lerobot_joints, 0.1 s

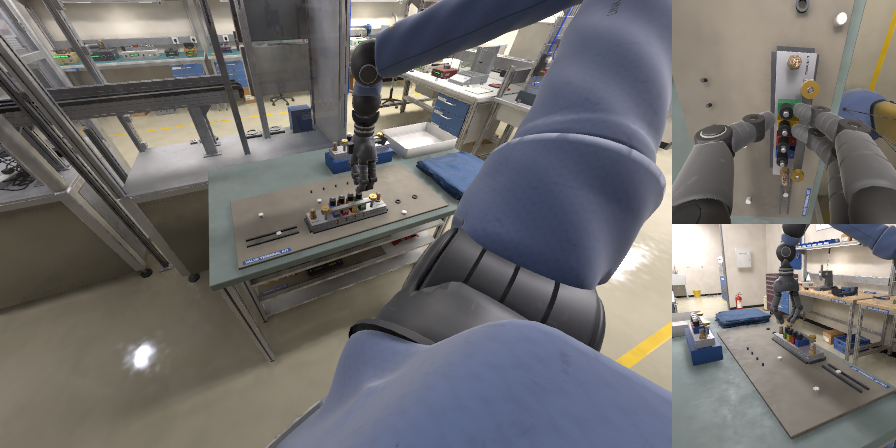R joints 0 121 -12 123 -63 19 -30, 496 -624 129, 0 0 -100, -90 44 0, 22, tips 0 -23 176, 15 21 178, -15 22 178. Torso joints 596. Base. Head -48 44. Camera 107 -69 586, 48 -53 -70, -74 -67 0
{"j1.pos": 0.1, "j2.pos": 121.3, "j3.pos": -12.3, "j4.pos": 122.7, "j5.pos": -62.7, "j6.pos": 19.4, "j7.pos": -29.6, "grip.pos": 14, "thumb_x.pos": 0.0, "thumb_y.pos": -22.8, "thumb_z.pos": 176.5, "index_x.pos": 15.2, "index_y.pos": 21.2, "index_z.pos": 178.2, "middle_x.pos": -15.2, "middle_y.pos": 21.6, "middle_z.pos": 178.2, "t1.pos": 596.5, "forward.pos": 0.0, "left.pos": 0.0, "turn_left.pos": 0.0, "pan.pos": -48.1, "tilt.pos": 43.9}

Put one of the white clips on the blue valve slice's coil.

{"j1.pos": 0.0, "j2.pos": 121.5, "j3.pos": -12.0, "j4.pos": 122.5, "j5.pos": -62.8, "j6.pos": 19.8, "j7.pos": -29.7, "grip.pos": 14, "thumb_x.pos": 0.0, "thumb_y.pos": -22.9, "thumb_z.pos": 176.4, "index_x.pos": 15.2, "index_y.pos": 21.1, "index_z.pos": 178.3, "middle_x.pos": -15.2, "middle_y.pos": 21.6, "middle_z.pos": 178.1, "t1.pos": 596.4, "forward.pos": 0.0, "left.pos": 0.0, "turn_left.pos": 0.0, "pan.pos": -48.0, "tilt.pos": 43.9}
